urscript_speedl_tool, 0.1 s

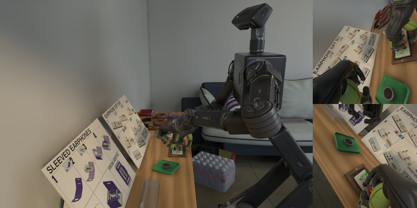R 117 554 1167, -9 100 -3, -95 -9 -30, 6, tips 18 31 106, 18 61 106, 7 43 74, -10 40 66, -21 39 59. L 26 457 1003, -34 94 5, 50 22 -84, 7, tips 18 -31 107, 18 -63 108, 6 -43 74, -10 -40 66, -21 -40 59. Base. Camera 567, -1 25 97, 100 3 0

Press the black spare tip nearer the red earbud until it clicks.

speedl(in_tool([0.000, 0.006, -0.071, 0.00, 0.00, 0.00]), a=5) # right
rq_move(242) # right
set_thumb([0.000, 0.020, -0.004]) # right
set_index([0.003, -0.024, -0.021]) # right
set_middle([0.000, 0.000, -0.011]) # right
set_ring([0.000, 0.005, -0.010]) # right
set_little([0.000, 0.000, 0.000]) # right
speedl(in_tool([0.000, 0.000, 0.000, 0.00, 0.00, 0.00]), a=5) # left
rq_move(238) # left
set_thumb([0.000, 0.000, 0.000]) # left
set_index([0.000, 0.000, 0.000]) # left
set_middle([0.000, 0.000, 0.000]) # left
set_ring([0.000, 0.000, 0.000]) # left
set_little([0.000, 0.000, 0.000]) # left
set_base([0.000, 0.000, 0.00])
